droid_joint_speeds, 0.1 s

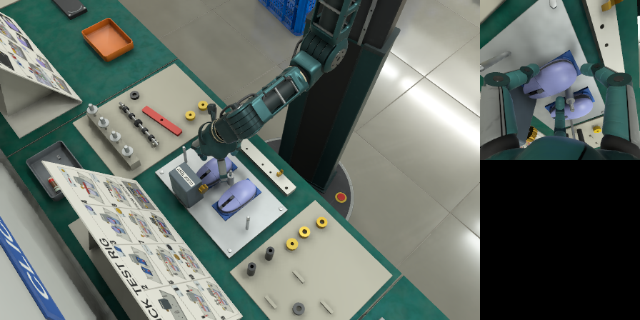R joints 12 -5 94 -36 -75 -112, 345 -121 51, -5 2 -100, -23 97 3, 75, tips 0 -46 152, 40 23 152, -40 23 152. Torso joints 838. Base. Camera 819 212 1051, -44 -25 -86, -54 84 3

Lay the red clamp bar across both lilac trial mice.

[0.01, -0.02, 0.25, 0.03, -0.18, -0.14, 0.49, 0.000, 0.000, 0.000, 0.000, 0.000, 0.000, 0.000, 0.000, 0.000, 0.000, 0.000, 0.000, 0.00]
